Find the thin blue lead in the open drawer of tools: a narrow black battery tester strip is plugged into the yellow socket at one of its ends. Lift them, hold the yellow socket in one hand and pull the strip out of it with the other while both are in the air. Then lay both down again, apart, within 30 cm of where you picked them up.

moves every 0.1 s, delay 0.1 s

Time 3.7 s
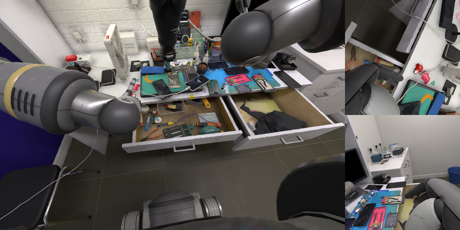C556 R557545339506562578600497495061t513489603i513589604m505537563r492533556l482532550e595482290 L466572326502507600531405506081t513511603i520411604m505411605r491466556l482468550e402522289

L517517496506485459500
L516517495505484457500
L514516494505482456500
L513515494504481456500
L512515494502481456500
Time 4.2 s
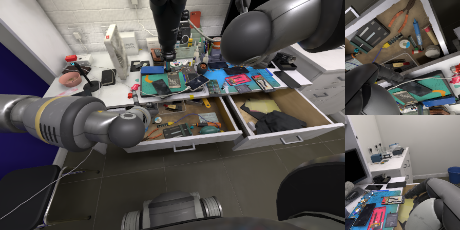C556 R557545339506562578600497495061t513489603i513589604m505537563r492533556l482532550e595482290 L473581323474505596454412492081t513511603i520411604m505411605r491466556l482468550e400545285

L510515493501481456500
L507514493501481457500
L506513493501481457500
L505512493501481458500e498533474
L503512492501481459500e499530473
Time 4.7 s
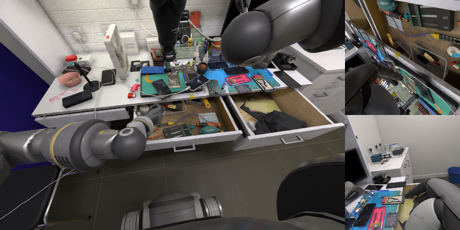C556 R557545339506562578600497495061t513489603i513589604m505537563r492533556l482532550e595482290 L477590319456535583411471465081t513511603i520411604m505411605r491466556l482468550e399566273

L502511493501482461500
L500509493501483462500
L498508492501484464500
L497508492501485466500
L496507492502486468500
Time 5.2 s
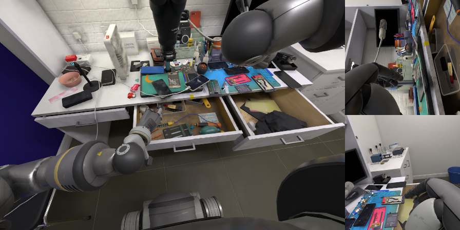C556 R557545339506562578600497495061t513489603i513589604m505537563r492533556l482532550e595482289 L478596314468565569433536436081t513511603i520411604m505411605r491466556l482468550e398582253

L495506492502487469500
L494505491502489471500
L493505491503490474500e500510468
L493504491503491477500e501509469
L494503491503492479500e501507473
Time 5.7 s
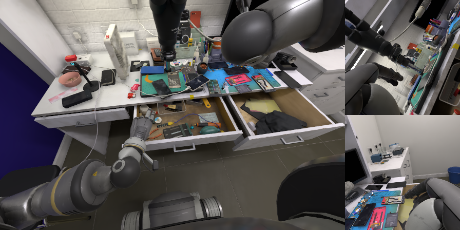C556 R557545339506562578600497495061t513489603i513589604m505537563r492533556l482532550e595482289 L475599309490573568474564427081t513511603i520411604m505411605r491466556l482468550e398588236

L494502492503493481500e501504476
L494503492502494483500e501503478
L494502492502495485500e500502480
L495502493502495487500e501501482
L496501494502496489500e501500485
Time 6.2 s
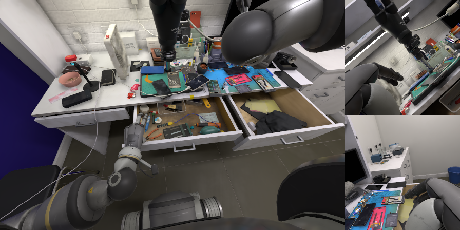C556 R557545338506562578600497495061t513489603i513589604m505537563r492533556l482532550e595482289 L473600305504571570500570429081t513511603i520411604m505411605r491466556l482468550e398589226

L497501495502497491500e500500487
L497501496501498493500e500501490
L498501497501499495500
L499500498501499497500
L499500499
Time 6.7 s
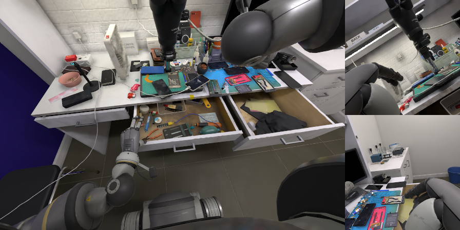C556 R557545339506562578600497495061t513489603i513589604m505537563r492533556l482532550e595482289 L471600303511569572513571431081t513511603i520411604m505411605r491466556l482468550e398590220

L500500499500500499500
hold
L500500500
hold
hold
